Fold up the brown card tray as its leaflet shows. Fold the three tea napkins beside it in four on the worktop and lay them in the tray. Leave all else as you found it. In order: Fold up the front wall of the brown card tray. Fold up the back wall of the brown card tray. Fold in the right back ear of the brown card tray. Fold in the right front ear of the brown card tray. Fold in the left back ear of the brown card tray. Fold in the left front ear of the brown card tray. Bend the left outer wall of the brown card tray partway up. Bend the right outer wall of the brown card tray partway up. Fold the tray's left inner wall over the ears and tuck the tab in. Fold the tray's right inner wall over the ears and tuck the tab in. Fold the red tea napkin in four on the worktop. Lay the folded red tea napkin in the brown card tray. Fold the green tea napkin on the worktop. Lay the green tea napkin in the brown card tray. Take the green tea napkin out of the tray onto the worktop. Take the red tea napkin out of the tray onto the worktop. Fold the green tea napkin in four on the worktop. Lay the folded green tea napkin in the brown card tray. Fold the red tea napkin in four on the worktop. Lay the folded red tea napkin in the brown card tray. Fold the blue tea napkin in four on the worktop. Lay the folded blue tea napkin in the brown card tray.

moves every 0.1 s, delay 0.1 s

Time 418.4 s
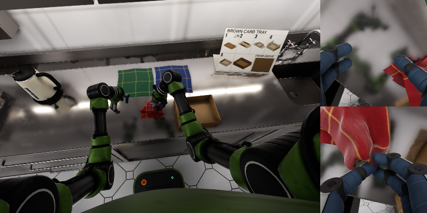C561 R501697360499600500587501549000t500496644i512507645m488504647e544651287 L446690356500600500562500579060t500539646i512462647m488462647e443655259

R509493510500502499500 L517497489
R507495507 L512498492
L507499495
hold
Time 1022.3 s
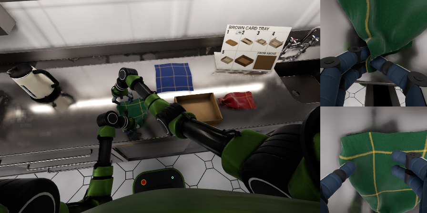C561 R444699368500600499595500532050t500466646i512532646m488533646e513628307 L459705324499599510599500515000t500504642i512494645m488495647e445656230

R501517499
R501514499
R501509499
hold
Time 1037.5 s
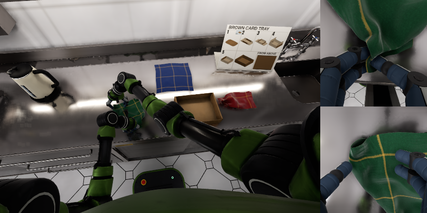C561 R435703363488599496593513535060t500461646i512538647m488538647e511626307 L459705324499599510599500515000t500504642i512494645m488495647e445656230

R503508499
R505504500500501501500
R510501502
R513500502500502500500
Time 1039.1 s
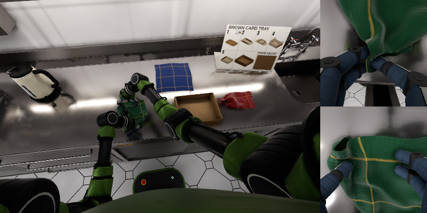C561 R449706368485599496595516528060t500461646i512538647m488538647e521634304 L459705324499599510599500515000t500504642i512494645m488495647e445656230

R511494502
R510492502500502499500
R508490501500502498500
R505489501
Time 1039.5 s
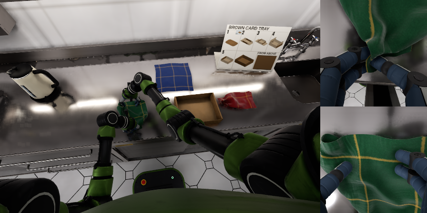C561 R453705368485599496595516526060t500461646i512538647m488538647e523636303 L459705324499599510599500515000t500504642i512494645m488495647e445656230

R503488500501501498500
R501488500501501498500
R500488500501501497500
R499488500501501497500
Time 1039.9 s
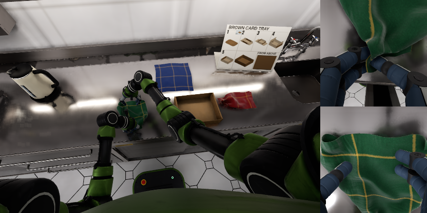C561 R454702369487599497596514525060t500461646i512538647m488538647e524637302 L459705324499599510599500515000t500504642i512494645m488495647e445656230

R499488500501501496500
R499487499501501496500
R499487499501501496500
R499487499501500496500
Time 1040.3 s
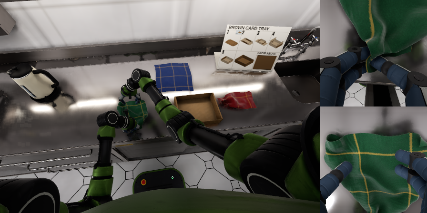C561 R454699369490599498597510524060t500461646i512538647m488538647e523637302 L459705324499599510599500515000t500504642i512494645m488495647e445656230

R499491499501500497500
hold
hold
hold
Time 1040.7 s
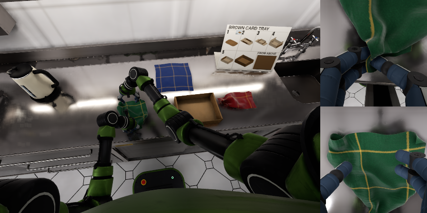C561 R453696369494600499597506524060t500461646i512538647m488538647e522636302 L459705324499599510599500515000t500504642i512494645m488495647e445656230

R497500498500501499500
R493502497500502499500
R489504496500502498500
R488506496500503498500
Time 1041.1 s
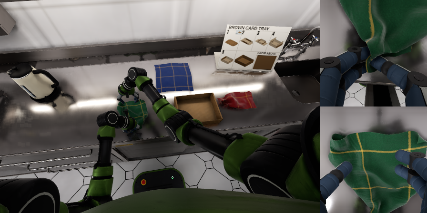C561 R452696369495600499597505523060t500461646i512538647m488538647e521636302 L459705324499599510599500515000t500504642i512494645m488495647e445656230

R488508496
R490510496500502499500
R493512497
R496514498
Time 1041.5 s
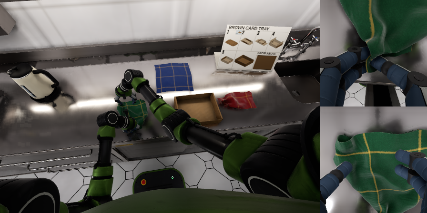C561 R448699368497600499598503520060t500461646i512538647m488538647e519634302 L459705324499599510599500515000t500504642i512494645m488495647e445656230

R498515499
R499516499
R500515499501500500500
R500512499
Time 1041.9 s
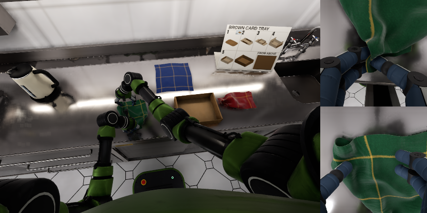C561 R447704368497600499598503520060t500461646i512538647m488538647e517633303 L459705324499599510599500515000t500504642i512494645m488495647e445656230

R501508499
hold
hold
hold
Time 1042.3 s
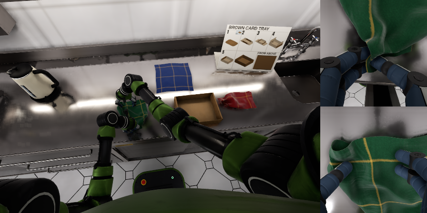C561 R447706368497600500598503520060t500461646i512538647m488538647e517632304 L459705324499599510599500515000t500504642i512494645m488495647e445656230

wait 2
R501501499
hold
R500502499
R500502499
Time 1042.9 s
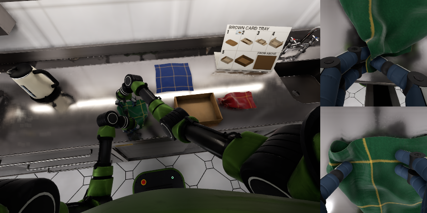C561 R447707368497600500598503520060t500461646i512538647m488538647e517633304 L459705324499599510599500515000t500504642i512494645m488495647e445656230

R500503499
R501504499
R501504499
R501505498
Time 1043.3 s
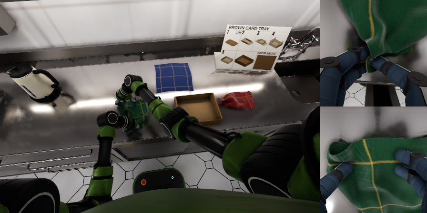C561 R447708368497600500598503520060t500461646i512538647m488538647e516632304 L459705324499599510599500515000t500504642i512494645m488495647e445656230

hold
hold
R502505499499500500500t500500499
hold
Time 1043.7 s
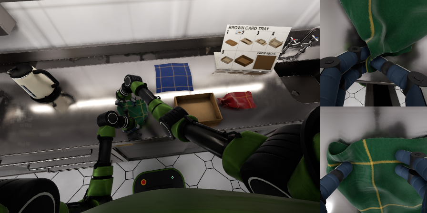C561 R447708368498600500598502520060t500461646i512538646m488538646e516632305 L459705325499599510599500515000t500504642i512494645m488495647e445656230

hold
R502504498
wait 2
Rt500504500i500496500m500496500
Rt500505500i500495500m500495500
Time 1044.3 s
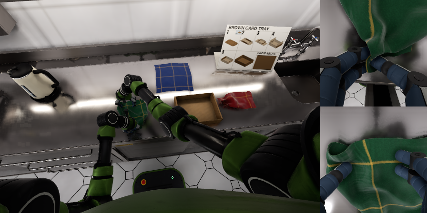C561 R447708368498600500598502520060t500461645i512538646m488538646e516631305 L459705325499599510599500515000t500504642i512494645m488495647e445656230

R501503498
Rt500505501i500495501m500495501
Ri500496501m500496501
Rt500505500i500496500m500496500
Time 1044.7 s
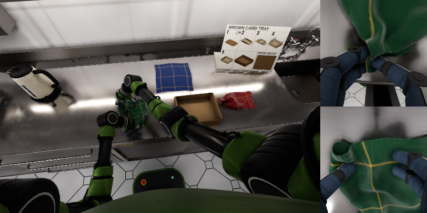C561 R447708368498600499598502520051t500465645i512534646m488533646e516631305 L459705325499599510599500515000t500504642i512494645m488495647e445656230

R502503498t500505500i500495500m500495500
Rt500505500i500495500m500495500
Rt500505500m500495500
Rt500505500i500496500m500495500
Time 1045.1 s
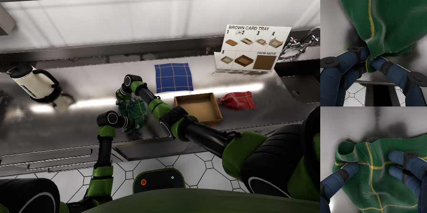C561 R447708368497600499598503520041t500470645i512528646m488528646e516631305 L459705325499599510599500515000t500504642i512494645m488495647e445656230

Rt500505500i500496500m500496500
Rt500505500i500496500m500496500
Rt500505500i500496500m500496500
Rt500504500i500496500m500496500
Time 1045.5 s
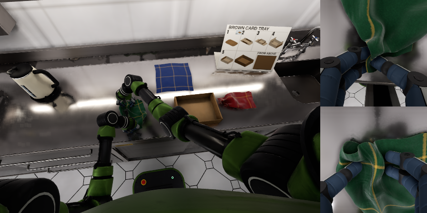C561 R447708368497600499598503520031t500476645i512524646m488523646e516631305 L459705324499599510599500515000t500504642i512494645m488495647e445656230

Rt500504500m500496500
Rt500504500i500496500m500496500
R502503498m500496501
Rt500503501i500497501m500496501
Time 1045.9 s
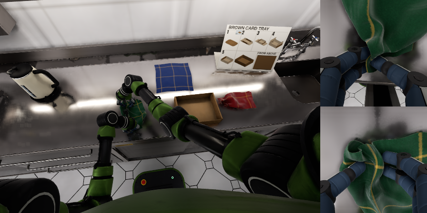C561 R447708368497600499598503520021t500481645i512520646m488519646e516632305 L459705324499599510599500515000t500504642i512494645m488495647e445656230

Rt500503501i500497501m500495500
Rt500504501i500496501m500495500
Rt500505500i500495500m500494500
Rt500505500i500494500m500495500
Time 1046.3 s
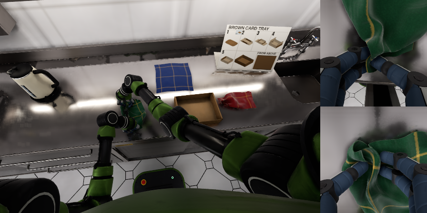C561 R447708368497600499598503520013t500484645i512516647m488514647e516631305 L459705325499599510599500515000t500504642i512494645m488495647e445656230

Rt500505500i500494500m500494500
Rt500505500i500494500m500494500
Rt500499500i500494499m500494499
R502503498t500499500i500493499m500493499
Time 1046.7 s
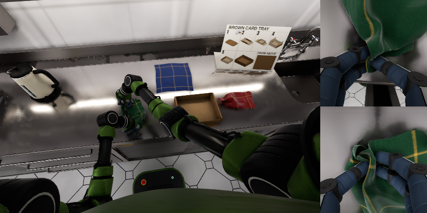C561 R447708368497600499598503520004t500489646i512511647m488509647e516631305 L459705325499599510599500515000t500504642i512494645m488495647e445656230

Ri500493499m500493499
R502503498t500501500i500498499m500498499
Rt500513494i500490495m500491495
Rt500524488i500482490m500483490
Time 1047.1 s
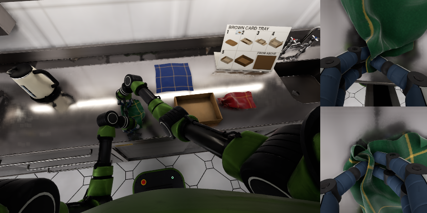C561 R447708368497600499598503520002t500487646i512508647m488504647e516631305 L459705325499599510599500515000t500504642i512494645m488495647e445656230

Rt500530482i500476487m500477486
Rm500478487
Rt500527484i500478488
R502502498
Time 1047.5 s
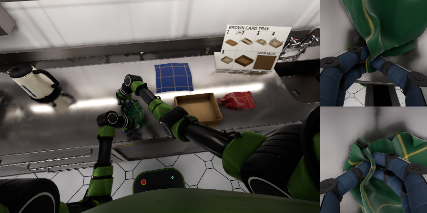C561 R447708368497600499598503520000t500491644i512505645m488503646e516631305 L459705324499599510599500515000t500504642i512494645m488495647e445656230

R501503498
hold
hold
hold
R502503498
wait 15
R501496499500499499500t500522488i500483491m500482490 L500494499501498500500t500484491i500514493m500520490
R501489499500498499500t500517492i500486494m500486493 L500489499502496500500t500488494i500510495m500516492
R501482500500497498500t500514493i500489495m500488494 L500484498503495501500t500491496i500508496m500513493
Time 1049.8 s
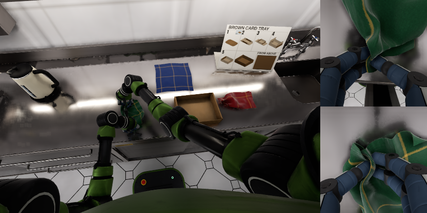C561 R447708368498600499598502520000t500491644i512505646m488503646e516632305 L459705325499599511599500515000t500504642i512494645m488495647e445656230

R500477501500497498500t500512495i500491496m500490495 L500482498503494501500t500493498i500506498m500512495
R500474502501497498500t500510496i500492497m500491496 L500480498503494501500t500495498i500505498m500510495
R499473503t500509496i500493497m500492496 L499479498504494501500t500496499i500504498m500510496
R499472504500498499500t500509497m500493497 L498477498504496501500m500509496
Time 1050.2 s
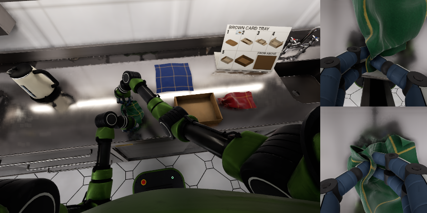C561 R447701369500600500597500523000t500490644i512506646m488504646e516631304 L459699324497599514598500522000t500504642i512493646m488494647e445655227

R499471504t500508497i500494497 L497476498505498502500t500497499i500504498
R498470505500500500500 L495474499505500502500
R497470505500502501500t500507497i500494498m500493497 L493472499506501503500t500498499i500504498m500509496
R496470506500503501500 L490471500506503503500m500508496
